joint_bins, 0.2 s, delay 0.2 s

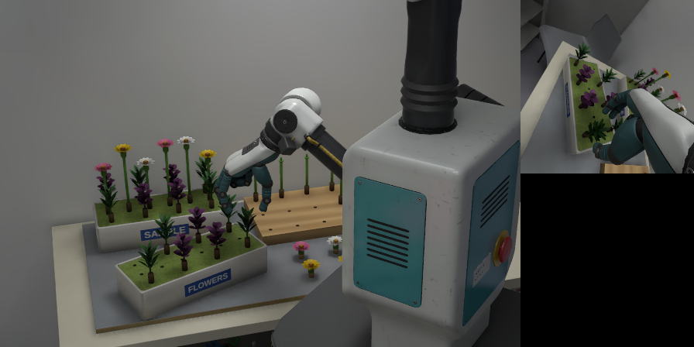R joints 19 26 111 44 -92 -17, 494 -286 167, 0 -1 -100, 85 53 0, 50, tips 15 14 124, 24 80 125, 6 79 125, -10 41 64, -22 40 58. Torso joints 376. Base. Camera -402 876 989, 53 -72 -46, -81 -58 -2

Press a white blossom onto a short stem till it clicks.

129 128 128 128 127 129 134 128 128 128 128 128 128 128 128 128 128 127 128 128 127 129 128 128 128 128
